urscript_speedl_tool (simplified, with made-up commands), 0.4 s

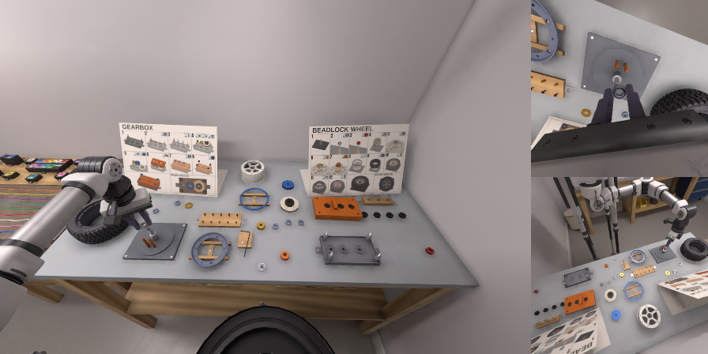R -392 514 350, 1 100 0, -87 1 -49, 23. Base. Head 0 42. Camera 625, 0 67 74, 100 0 0

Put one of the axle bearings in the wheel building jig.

speedl(in_tool([-0.004, 0.009, 0.008, -0.01, -0.01, 0.00]), a=5)
rq_move(215)
set_base([0.000, 0.000, 0.000])
set_head([0.00, 0.00])
